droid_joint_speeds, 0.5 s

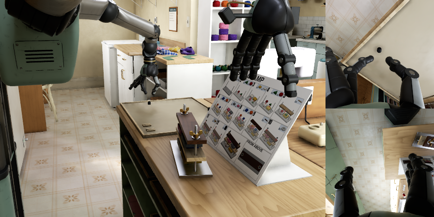R joints 150 56 -139 113 -83 29 45, 456 -369 343, 0 0 -100, 0 100 0, 126, tips 0 -75 145, 23 74 147, 0 74 147, -23 74 147. L joints 92 57 -129 42 -64 27 -145, 511 673 77, -1 0 -100, 70 -72 -1, 28, tips 0 23 145, 23 -103 129, 0 -22 147, -23 -102 129. Torso joints 814. Base. Camera 96 -875 461, 29 91 -28, 95 -30 0

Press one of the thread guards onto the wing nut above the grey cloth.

[0.00, 0.00, 0.00, 0.00, 0.00, 0.00, 0.00, 0.00, 0.000, 0.000, 0.000, 0.000, 0.000, 0.000, 0.000, 0.000, 0.000, 0.000, 0.000, 0.000, -0.09, -0.05, -0.01, -0.10, 0.07, 0.06, 0.02, 0.78, 0.000, 0.000, 0.000, 0.000, 0.000, 0.000, 0.000, 0.000, 0.000, 0.000, 0.000, 0.000, 0.000, 0.000, 0.000, 0.000]
